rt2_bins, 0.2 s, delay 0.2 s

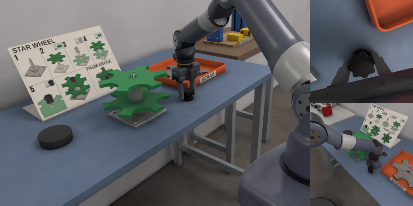R 628 -94 21, -1 0 -100, 5 -100 0, 51. Base. Camera -202 621 519, 75 -50 -43, -59 -80 -9

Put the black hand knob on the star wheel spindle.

0 128 129 152 128 127 120 159 128 128 128
